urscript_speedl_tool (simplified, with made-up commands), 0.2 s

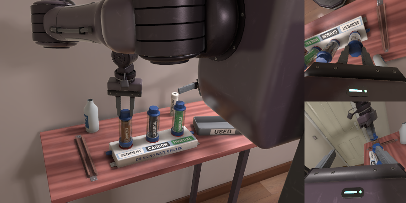R 154 448 883, -83 7 -55, -49 37 79, 110. L -74 514 839, -1 100 0, -100 -1 3, 32. Base. Camera 696, 2 49 87, 100 -4 0

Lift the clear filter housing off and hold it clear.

right: speedl(in_tool([0.000, 0.000, 0.000, 0.00, 0.00, 0.00]), a=5)
right: rq_move(0)
left: speedl(in_tool([0.000, 0.004, -0.004, -0.01, 0.01, -2.00]), a=5)
left: rq_move(255)
set_base([0.000, 0.000, 0.00])
